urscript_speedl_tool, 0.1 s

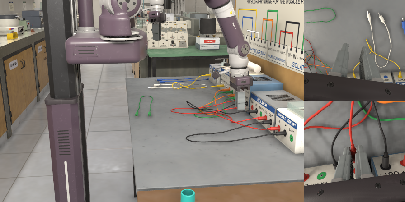R 337 388 1274, 10 100 1, -9 -1 100, 11. L 24 170 1737, 0 98 -19, 34 17 93, 24. Base. Camera 1217, 0 28 96, 100 1 0

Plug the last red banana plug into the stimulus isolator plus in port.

speedl(in_tool([-0.007, -0.002, 0.002, 0.00, 0.00, 0.00]), a=5) # right
rq_move(255) # right
speedl(in_tool([0.000, 0.000, 0.000, 0.00, 0.00, 0.00]), a=5) # left
rq_move(190) # left
set_base([0.000, 0.000, 0.00])
